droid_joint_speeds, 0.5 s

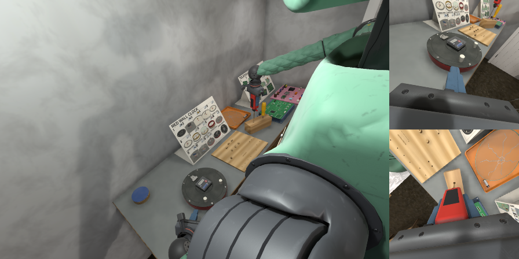R joints 48 89 -69 105 83 -69 -51, 578 -680 233, 0 -1 -100, 93 -37 0, 42. L joints -22 33 -23 126 58 -35 135, 449 86 88, 46 -78 -43, -86 -51 0, 0. Torso joints 895. Base. Camera 68 314 888, 61 -52 -60, -72 -67 -16

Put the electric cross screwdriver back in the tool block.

[-0.02, -0.03, -0.01, -0.03, -0.02, 0.03, 0.00, 0.71, 0.00, 0.00, 0.00, 0.00, 0.00, 0.00, 0.00, 1.00, 0.000, 0.000, 0.000, 0.000]
